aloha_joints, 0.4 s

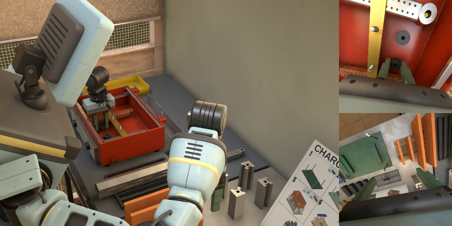R joints 130 57 -71 104 -78 114 -129, 476 -319 242, 0 0 -100, 0 100 0, 110. L joints 113 81 -86 133 86 -88 147, 369 350 45, 0 0 -100, -100 -9 0, 29. Torso joints 345. Base. Camera 107 -1007 943, 32 79 -53, 93 -37 0
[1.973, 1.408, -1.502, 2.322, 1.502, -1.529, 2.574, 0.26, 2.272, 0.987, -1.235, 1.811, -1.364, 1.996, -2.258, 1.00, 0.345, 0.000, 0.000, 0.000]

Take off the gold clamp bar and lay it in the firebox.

[1.977, 1.409, -1.498, 2.324, 1.506, -1.533, 2.574, 0.37, 2.272, 0.987, -1.235, 1.811, -1.364, 1.996, -2.259, 1.00, 0.345, 0.000, 0.000, 0.000]
